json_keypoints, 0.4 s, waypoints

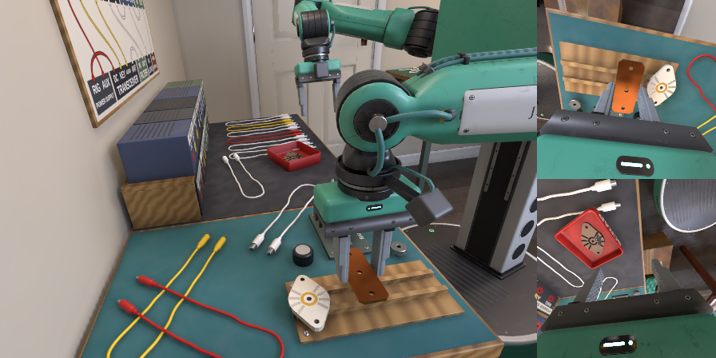R 494 -196 138, 7 26 -96, -96 29 1, 80. L 734 254 63, 0 1 -100, 96 -29 0, 38. Base. Camera 956 490 359, -35 -82 -46, -90 43 -7
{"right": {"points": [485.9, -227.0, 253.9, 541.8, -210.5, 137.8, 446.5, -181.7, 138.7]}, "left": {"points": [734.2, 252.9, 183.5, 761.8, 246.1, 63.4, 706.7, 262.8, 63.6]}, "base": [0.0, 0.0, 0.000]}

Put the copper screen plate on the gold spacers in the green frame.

{"right": {"points": [485.7, -227.3, 254.0, 541.7, -210.6, 137.9, 446.3, -181.9, 138.8]}, "left": {"points": [720.2, 224.0, 277.4, 742.4, 219.0, 157.3, 697.8, 232.4, 157.6]}, "base": [-0.2, 0.2, 0.000]}
